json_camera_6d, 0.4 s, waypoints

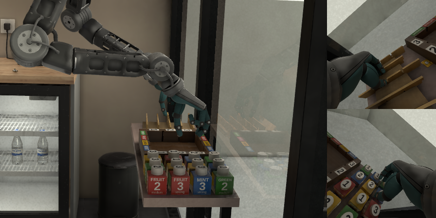R 76 67 1597, -4 97 22, 96 -2 27, 42, tips 15 18 124, 24 75 125, 6 76 125, -10 40 66. L 25 16 2210, -4 97 22, -100 -3 -4, 19, tips 14 -30 124, 24 -64 126, 6 -64 125, -10 -41 66. Base. Camera 582, 4 -97 -22
{"right": {"position": [0.076, 0.067, 1.597], "rotation": [-0.262, -0.227, 0.938, 0.964, -0.018, 0.265], "gripper": 0.042, "thumb": [0.015, 0.018, 0.124], "index": [0.024, 0.075, 0.125], "middle": [0.006, 0.076, 0.125], "ring": [-0.010, 0.040, 0.066]}, "left": {"position": [0.025, 0.016, 2.210], "rotation": [0.034, 0.223, -0.974, -0.998, -0.035, -0.043], "gripper": 0.019, "thumb": [0.014, -0.030, 0.124], "index": [0.024, -0.064, 0.126], "middle": [0.006, -0.064, 0.125], "ring": [-0.010, -0.041, 0.066]}, "base": [0.000, 0.000, 0.000]}

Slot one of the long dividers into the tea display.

{"right": {"position": [0.077, 0.066, 1.597], "rotation": [-0.262, -0.228, 0.938, 0.964, -0.018, 0.265], "gripper": 0.042, "thumb": [0.015, 0.019, 0.125], "index": [0.024, 0.075, 0.125], "middle": [0.006, 0.075, 0.125], "ring": [-0.010, 0.040, 0.066]}, "left": {"position": [0.025, 0.041, 2.216], "rotation": [0.042, 0.230, -0.972, -0.998, -0.039, -0.053], "gripper": 0.019, "thumb": [0.014, -0.029, 0.124], "index": [0.024, -0.064, 0.126], "middle": [0.007, -0.064, 0.126], "ring": [-0.010, -0.041, 0.066]}, "base": [0.000, 0.000, 0.000]}
